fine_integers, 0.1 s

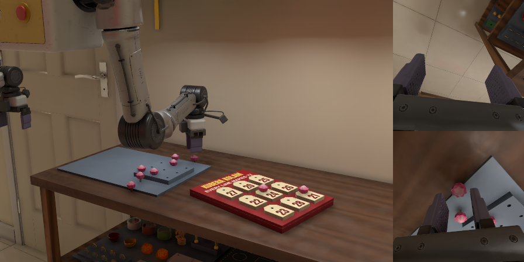R 424 -211 61, 0 0 -100, -65 -76 0, 36. L 180 400 118, 0 0 -100, 22 -98 0, 94. Camera -797 -981 499, 82 51 -26, 53 -85 -1
42373,-21120,6100,-29411,10932,-33,3638,18003,39984,11820,31208,3402,47,9400

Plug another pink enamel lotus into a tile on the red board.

42255,-21187,4048,-29416,10934,-17,3638,17986,39992,11819,31208,3404,47,9400
